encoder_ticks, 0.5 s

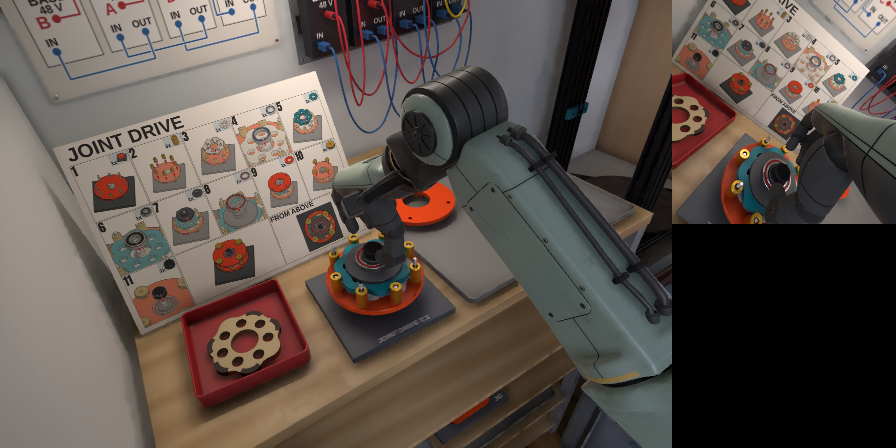R joints -6 -2 125 -3 -85 4, 541 54 117, 3 0 -100, 100 1 3, 35, tips 20 19 135, 20 94 136, 8 52 89, -13 48 79. Torso joints 681. Base. Camera 155 265 504, 72 -31 -62, -48 -87 -11
1985,2031,3467,2014,1086,2095,35,20,19,135,20,94,136,8,52,89,-13,48,79,681,0,0,2048

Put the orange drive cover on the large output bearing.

2145,2145,3360,2166,1055,1883,35,19,19,135,20,94,136,8,52,89,-13,48,79,681,0,0,2048
